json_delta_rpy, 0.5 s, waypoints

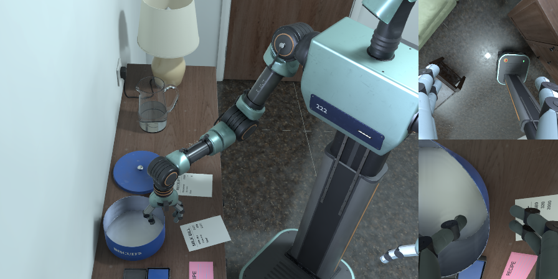R 496 -325 873, 0 0 -100, -86 51 0, 59, tips 0 -39 146, 12 37 147, -12 37 147. L 411 362 1284, 0 0 -100, 0 -100 0, 126, tips 0 75 145, 12 -74 147, -12 -74 147. Camera 1075 334 2149, -53 -45 -72, -69 72 6

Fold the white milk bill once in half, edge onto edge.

{"right": {"position": {"x": -4.3, "y": 3.9, "z": 42.5}, "thumb": {"thumb_x": 0.0, "thumb_y": 0.1, "thumb_z": 0.6}, "index": {"index_x": 0.0, "index_y": 0.4, "index_z": 0.0}, "middle": {"middle_x": 0.0, "middle_y": 0.1, "middle_z": 0.1}}, "left": {"position": {"x": 0.0, "y": -0.1, "z": 0.1}, "rotation": {"roll": 0.0, "pitch": -0.1, "yaw": 0.0}}}
